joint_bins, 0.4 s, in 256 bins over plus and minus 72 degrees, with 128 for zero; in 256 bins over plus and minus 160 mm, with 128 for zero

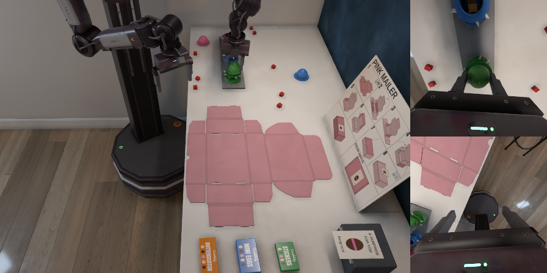R joints 3 -2 -36 110 -1 -113 37, 375 2 985, 0 0 -100, 0 -100 0, 110. L joints 46 78 -89 117 -54 -25 81, 287 324 877, 0 0 -100, 64 77 0, 50. Torso joints 868. Base. Camera 1190 -345 1698, -57 33 -75, 51 86 -1

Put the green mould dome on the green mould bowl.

128 128 128 128 128 128 128 255 128 128 128 128 129 128 128 111 128 128 128 128
